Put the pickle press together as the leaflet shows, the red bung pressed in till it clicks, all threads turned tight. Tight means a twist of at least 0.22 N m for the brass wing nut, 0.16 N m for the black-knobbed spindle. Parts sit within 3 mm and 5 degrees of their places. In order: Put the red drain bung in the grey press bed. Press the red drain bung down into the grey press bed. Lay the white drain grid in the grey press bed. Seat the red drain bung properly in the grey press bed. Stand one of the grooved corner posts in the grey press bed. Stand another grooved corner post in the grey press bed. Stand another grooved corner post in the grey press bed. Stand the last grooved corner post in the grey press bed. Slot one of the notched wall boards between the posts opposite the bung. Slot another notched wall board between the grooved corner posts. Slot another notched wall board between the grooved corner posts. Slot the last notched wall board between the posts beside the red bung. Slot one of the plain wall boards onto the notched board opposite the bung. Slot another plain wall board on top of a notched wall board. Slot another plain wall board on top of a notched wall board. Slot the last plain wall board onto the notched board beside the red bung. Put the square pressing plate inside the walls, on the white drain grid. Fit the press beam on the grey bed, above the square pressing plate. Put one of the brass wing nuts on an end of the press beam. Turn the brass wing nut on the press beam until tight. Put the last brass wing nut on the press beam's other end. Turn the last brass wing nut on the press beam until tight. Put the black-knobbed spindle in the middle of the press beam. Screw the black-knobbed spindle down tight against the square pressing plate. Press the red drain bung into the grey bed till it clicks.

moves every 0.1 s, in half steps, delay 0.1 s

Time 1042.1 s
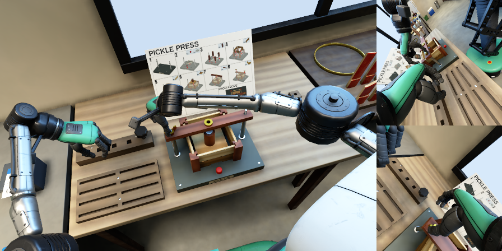C554 R470650364501600500444501583055t518507625i524577625m507577625r490540566l479539559e566599326 L424647338501600500402501479019t515470625i524436625m507436625r491460566l478461559e431608262

R492498502t504540491
R491498501t504538491
R489498502
hold
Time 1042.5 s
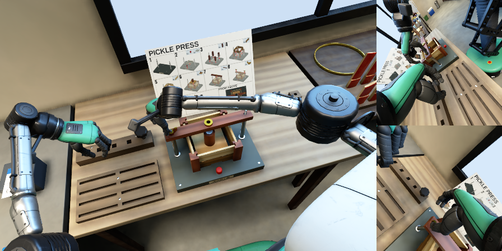C554 R470650362501600499444501583048t515514624i524577625m507577625r490540566l479539559e566599326 L424647338501600500402501479019t515470625i524436625m507436625r491460566l478461559e431608262

R492496510
R493496511t506531492
hold
R492496514t506529493
R492496521
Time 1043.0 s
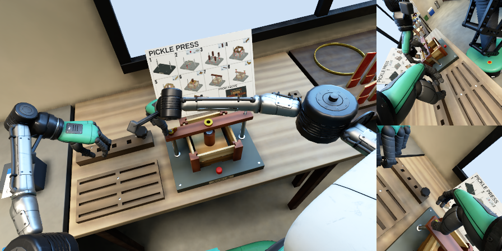C554 R469650362501600500444501583045t514517624i524577625m507577625r490540566l479539559e567599326 L424647338501600500402501479019t515470625i524436625m507436625r491460566l478461559e431608262

R492498526t506528494
R492498529
R492498529t505530494
Rt504531494
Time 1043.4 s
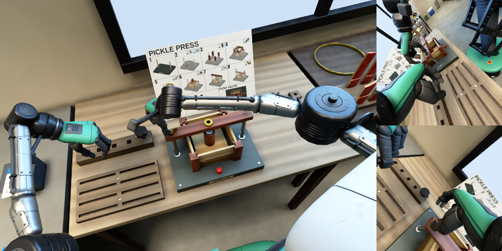C554 R469650363501600499444501583049t516513625i524577625m507577625r490540566l479539559e566600326 L424647338501600500402501479019t515470625i524436625m507436625r491460566l478461559e431608262

hold
Rt503533493
hold
R498500513t502534493
R502502499t502535493
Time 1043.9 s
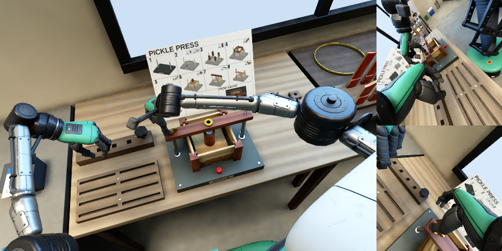C554 R469650364501600499444501583051t517510625i524577625m507577625r490540566l479539559e565600326 L424647338501600500402501479019t515470625i524436625m507436625r491460566l478461559e431608262

R504490491500500500500t502534492e512486509
R501466494
R514450508500496500500t502525493
R547450527500490500500t500520494
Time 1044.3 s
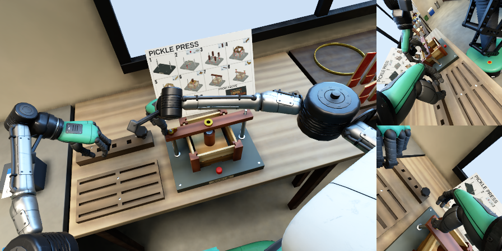C554 R470648361501600499444501583038t518524624i524577625m507577625r490540566l479539559e567598327 L424647339501600500402501479019t515470625i524436625m507436625r491460566l478461559e431608262

R585474542500480500500t498491503
R614500555500472500500t497478506e621508548
R627522558500468500500t498478505e632518539
R630530558497468499500t499487502e631524525
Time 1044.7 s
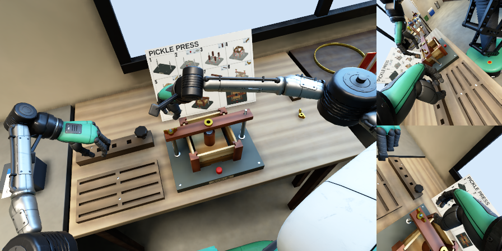C554 R484642368501600500434501575031t516531623i524577625m507577625r490540566l479539559e584596335 L423648339501600500402501479019t515470625i524436625m507436625r491460566l478461559e431608262

R628530560497468499500e622526512
R628532560500468500500e612528502
R627530561500468500500e602524491
R627532558500468500500e589522488
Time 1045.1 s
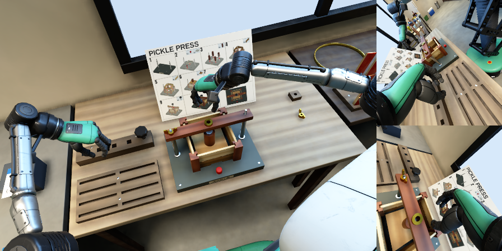C554 R511649380501600500419501558044t515518625i524577625m507577625r490540566l479539559e610601338 L423647339501600500402501479019t515470625i524436625m507436625r491460566l478461559e431608262

R629530557500466500500
R630532554500466500500
R631530549500466500500
R633534540499466498500
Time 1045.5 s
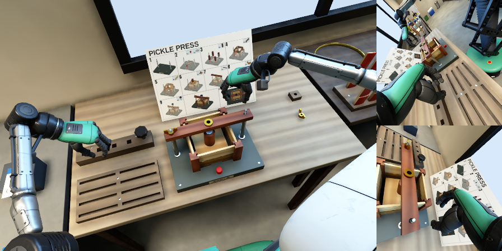C554 R537655392500600500408500538044t515518625i524577625m507577625r490540566l479539559e627607335 L423647339501600500402501479019t515470625i524436625m507436625r491460566l478461559e431609262

R637532531499466498500
R636532522500468500500e541510479
R638534514500468500500e539506479
R638534507500468500500e533506482
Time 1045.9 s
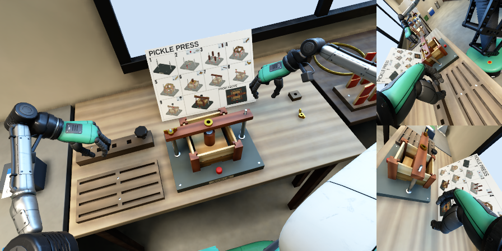C554 R565662399500600499401501516044t515518625i524577625m507577625r490540566l479539559e637611330 L423647339501600500402501479019t515470625i524436625m507436625r491460566l478461559e431608262

R637538500500468500500
R631544499500468500500
R611556497499474498500
R578576497499482498500
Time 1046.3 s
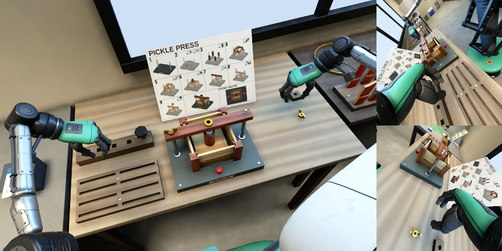C554 R594670400500600500400500493044t515518625i524577625m507577625r490540566l479539559e643613327 L423647339501600500402501479019t515470625i524436625m507436625r491460566l478461559e431609262

R544578499501488497500
R519564500
R504540500
R500518500
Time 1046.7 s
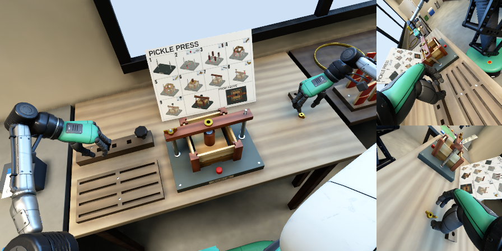C554 R605684399500600500401500484044t515518625i524577625m507577625r490540566l479539559e639618327 L423647339501600500402501479019t515470625i524436625m507436625r491460566l478461559e431609262

hold
hold
hold
hold
R498518501
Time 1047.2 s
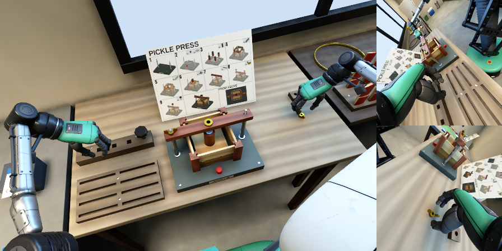C554 R605687399501600500401501484044t515518625i524577625m507577625r490540566l479539559e638619328 L423647339501600500402501479019t515470625i524436625m507436625r491460566l478461559e431608262

R496536500
R496542500
R498532501
R500518500
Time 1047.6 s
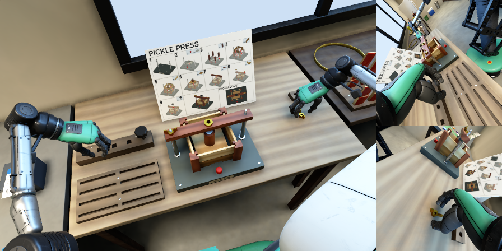C554 R605693399501600500401501484044t515518625i524577625m507577625r490540566l479539559e634621328 L423647339501600500402501479019t515470625i524436625m507436625r491460566l478461559e431609262

R500506500
R500500500
hold
Rt500504500i500498500m500497500
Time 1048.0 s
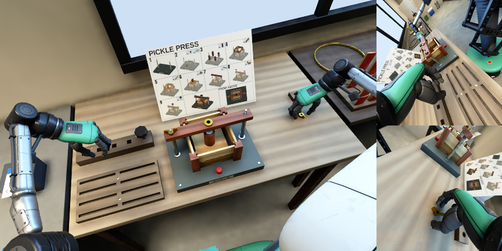C554 R605695399501600500401501484044t515518625i524577625m507577625r490540566l479539559e632622329 L423647339501600500402501479019t515470625i524436625m507436625r491460566l478461559e431608262

Rt500507500i500495500m500495500
Rm500495500
Rt500505500i500496500m500495500
Rt500504500i500496500m500495500
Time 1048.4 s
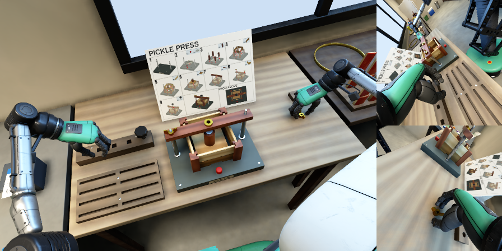C554 R605695399501600500401501484033t515524625i524572625m507571625r490540566l479539559e632622329 L423647339501600500402501479019t515470625i524436625m507436625r491460566l478461559e431609262

Rt500504500i500496500m500495500
Rt500505500i500496500m500495500
Rt500505500i500496500m500495500
Rt500505500i500496500m500495500
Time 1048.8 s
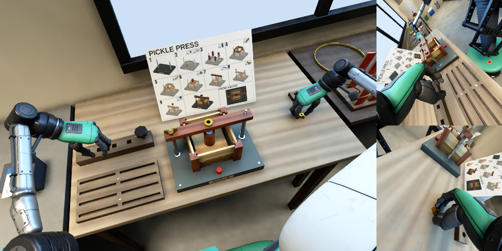C554 R605695399501600500401501484022t515529625i524567625m507565625r490540566l479539559e632622329 L423647339501600500402501479019t515470625i524436625m507436625r491460566l478461559e431609262

Rt500505500i500496500m500494500
Rt500505500i500496500m500494500
Rt500500499i500496500m500499499
Ri500496500
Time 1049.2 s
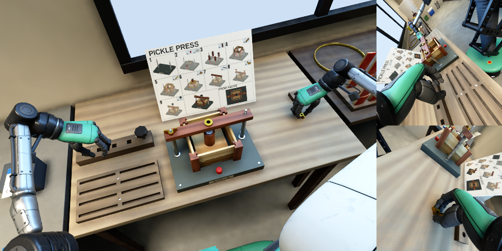C554 R605695399501600500401501484013t515533625i524562625m507560626r490540566l479539559e632622329 L423647339501600500402501479019t515470625i524436625m507436625r491460566l478461559e431608262

Rt500503499i499499500m499498499
Rt500508498m499495499r500500499
Rt501511498i499499499r500500497l500500498
R500496500i500497499l501500497
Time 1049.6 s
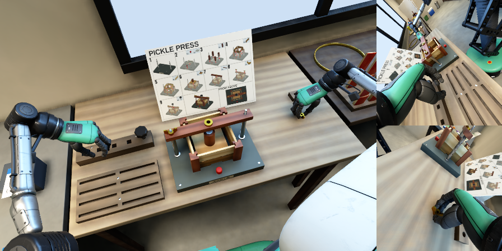C554 R605695399501600500401501484012t515533624i524562626m506559626r490540566l479539559e632622329 L423647339501600500402501479019t515470625i524436625m507436625r491460566l478461559e431609262

R500480500t500508498m500496498r500500497
R497460499i499495499m500495498r500500497l501501497e526478493
R488434496r500500497
R474414488r500500497l500500498
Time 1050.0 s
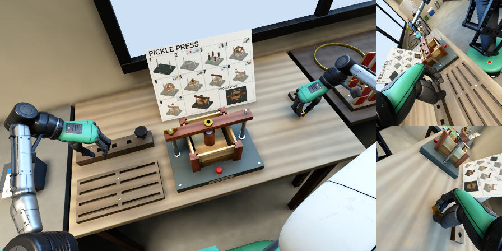C554 R604690399501600500401501484011t516534625i524562626m506559626r490540562l479540555e635621328 L423647339501600500402501479019t515470625i524436625m507436625r491460566l478461559e431608262

R446408477r500500497l500500498
R421414467500498500500t499509497l500501498
R403424461498496501500r500501498l500501498e515476498
R395430459499496503500t499510497i499495498m500495498e501478506
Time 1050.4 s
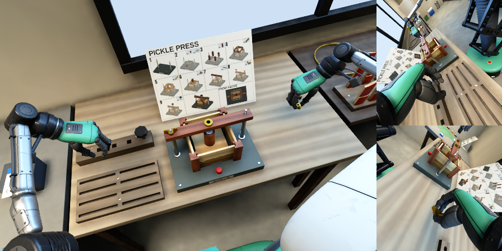C554 R592672394501600500401501483011t515534624i523561626m506559626r490540558l479540553e643615326 L423647339501600500402501479019t515470625i524436625m507436625r491460566l478461559e431608262

R392432458498496501500r500501498l500501499e490478511
R394430457500496500500r499501499l500501499
R396430456500496500500r499501499
R394428457501496502500
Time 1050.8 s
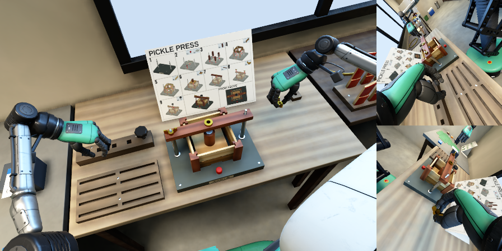C554 R570658386501600500402501480011t515534624i523561625m506559626r490542557l478541551e642610328 L423647339501600500402501479019t515470625i524436625m507436625r491460566l478461559e431608262

R395428459500496500500
R398430460498496501500e454476524
R409448462498496501500e454478521
R425470469e459484518
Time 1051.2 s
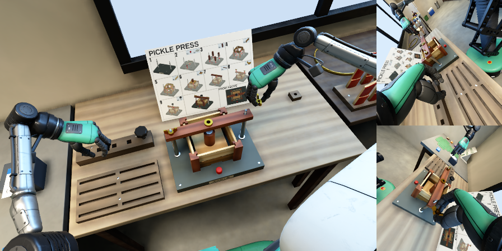C554 R548643377501600500403501478011t515534624i523561625m506559626r490542556l478542551e634606332 L423647339501600500402501479019t515470625i524436625m507436625r491460566l478461559e431608262

R453500482501498502500r500501499e475502509
R481522493e490508504
R497520499e500506500
Re500506500
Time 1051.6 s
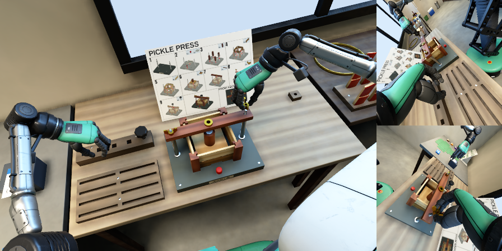C554 R540644374501600500403501476011t515534624i523561625m506559626r490543556l478542551e628605334 L423647339501600500402501479019t515470625i524436625m507436625r491460566l478461559e431608262

R502500499500500500500
hold
hold
hold
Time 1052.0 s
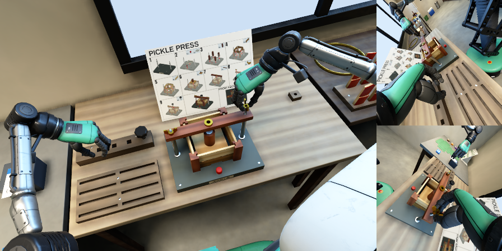C554 R540645374501600500403501476011t515534624i523561625m506559626r490543556l478542551e628606334 L423647339501600500402501479019t515470625i524436625m507436625r491460566l478461559e431608262

R502502499500500504500
R503504498498500508500
R503510498500500507500
R502516499
R500518500
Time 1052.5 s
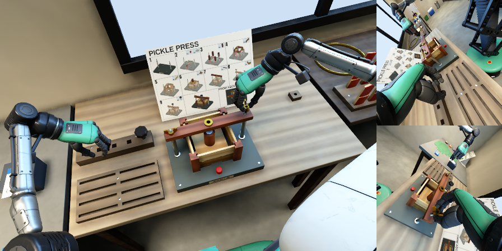C554 R540646374497600499403497476011t515534624i523561625m506559626r490543556l478542551e630607334 L423647339501600500402501479019t515470625i524436625m507436625r491460566l478461559e431608262

R500520500
R499520498
R500518500
hold
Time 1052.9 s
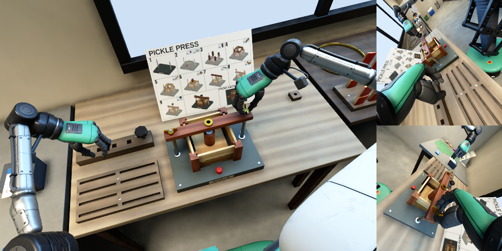C554 R540650374497600500403497476011t515534624i523561625m506559626r490543556l478542551e630609333 L423647339501600500402501479019t515470625i524436625m507436625r491460566l478461559e431608262

hold
hold
hold
Rt500505498i500498499m500498499
Rt499500500i500500501m500500501
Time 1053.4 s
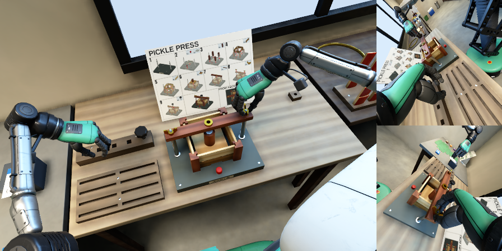C554 R540651374496600500403497476012t515533624i523561625m506559625r490543556l478542551e630610333 L423647339501600500402501479019t515470625i524436625m507436625r491460566l478461559e431608262

Rt500499500i500501500m500501500
Rt500499500i500502500m500502500
Rt500498500i500503500m500503500
Rt500498500i500503500m500503500
Rt501492500i500508500m500509500r500500503l500499503
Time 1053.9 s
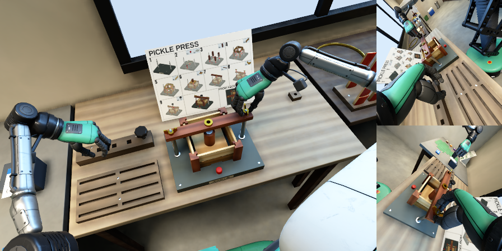C554 R540651374497600500403497476017t514531625i523564625m506562626r490543556l478542551e630610333 L423647339501600500402501479019t515470625i524436625m507436625r491460566l478461559e431608262

Rt501487500i500513500m500513500r500499504
Rm500512500r500498507l501498506
Ri500505500
Rr500500503l500500503
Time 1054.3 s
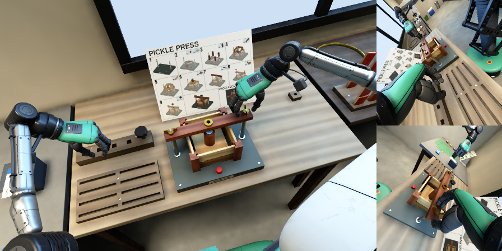C554 R540651374497600500403497476042t515519625i523576625m506575626r490541562l479540556e630610333 L423647339501600500402501479019t515470625i524436625m507436625r491460566l478461559e431608262

Rr500500502l500500502
Rr500500502
hold
R493494497499500498500r500499501l501500501
R482484494500500493500
R477482486502502492500r500500501
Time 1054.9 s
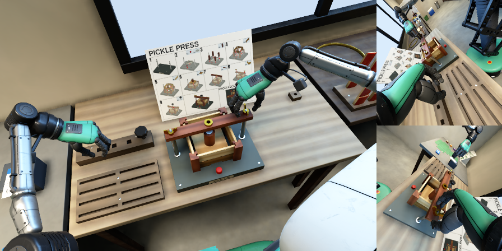C554 R540651374497600499403497476044t515517625i523576625m506577626r490540565l479539559e630610333 L423647339501600500402501479019t515470625i524436625m507436625r491460566l478461559e431608262

R484490477502504496500
R488498472500506500500
R483498476
R473498484500506500500
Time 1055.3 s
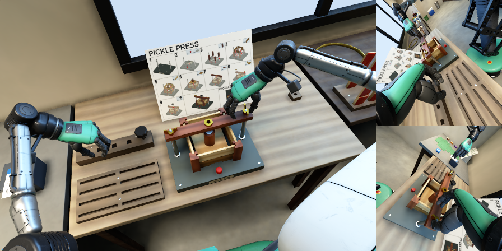C554 R536649370500600500402501479044t515517625i523576625m506577626r490540566l479539560e629608334 L423648339501600500402501479019t515470625i524436625m507436625r491460566l478461559e431608262

R465500493500506500500
R463500504500506500500
R466500517500506500500t501505499e469492510
R478500530500506500500t500506499e472490508
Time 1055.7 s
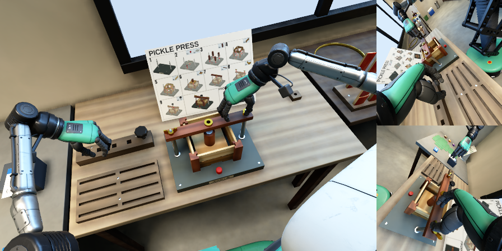C554 R530649368501600500402501483049t516513625i523576625m506577626r490540566l479539560e625608335 L424647339501600500402501479019t515470625i524436625m507436625r491460566l478461559e431608262

R494500539501506502500t498506499
R508498540501504502500t497505500
R521500534500504500500t496503500
R533502522500506500500t495500500
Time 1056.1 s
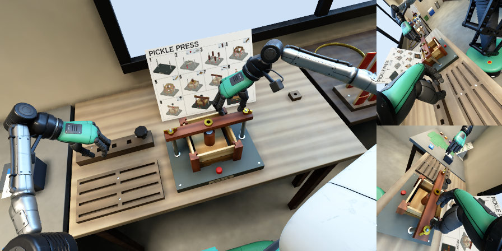C554 R528649375500600500401500487041t518520624i523576625m506577626r490540566l479539560e621607336 L423647338501600500402501479019t515470625i524436625m507436625r491460566l478461559e431608262

R539502509500506500500t495497500
R539502495500506500500t496495500
R534500479500504500500t498493501
R523500469500504500500t500493501
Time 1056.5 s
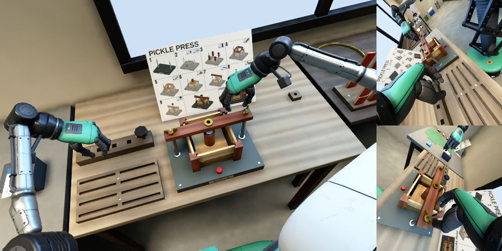C554 R534649377500600500400500491038t513523623i523576625m506577626r490540566l479539560e626607335 L423648339501600500402501479019t515470625i524436625m507436625r491460566l478461559e431608262

R507500463500506500500t502493501
R491500463500506500500t503494501
R478500469500506500500t504496500
R469500479500506500500t505499500e487492506
